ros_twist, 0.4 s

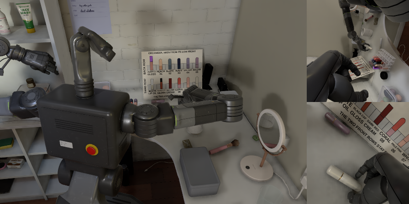R 533 -287 16, 0 0 -100, 92 39 0, 19, tips 15 23 125, 15 71 126, 6 43 74, -10 41 66, -22 39 59. L 240 282 351, 59 -10 -80, 4 99 -10, 20, tips 15 -22 125, 16 -71 126, 6 -43 74, -10 -40 66, -21 -39 59. Base. Camera -565 -414 862, 79 21 -58, 26 -97 -1

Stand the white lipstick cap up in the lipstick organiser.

right_twist: {linear: {x: -0.001, y: 0.000, z: -0.004}, angular: {x: -0.01, y: 0.01, z: 0.00}}
right_gripper: {position: 0.020}
right_thumb: {thumb_x: 0.000, thumb_y: 0.000, thumb_z: 0.000}
right_index: {index_x: 0.000, index_y: 0.000, index_z: 0.000}
right_middle: {middle_x: 0.000, middle_y: 0.000, middle_z: 0.000}
right_ring: {ring_x: 0.000, ring_y: 0.000, ring_z: 0.000}
right_little: {little_x: 0.000, little_y: 0.000, little_z: 0.000}
left_twist: {linear: {x: 0.000, y: 0.000, z: 0.000}, angular: {x: 0.00, y: 0.00, z: 0.00}}
left_gripper: {position: 0.020}
left_thumb: {thumb_x: 0.000, thumb_y: 0.000, thumb_z: 0.000}
left_index: {index_x: 0.000, index_y: 0.000, index_z: 0.000}
left_middle: {middle_x: 0.000, middle_y: 0.000, middle_z: 0.000}
left_ring: {ring_x: 0.000, ring_y: 0.000, ring_z: 0.000}
left_little: {little_x: 0.000, little_y: 0.000, little_z: 0.000}
cmd_vel: {linear: {x: 0.000, y: 0.000}, angular: {z: 0.000}}
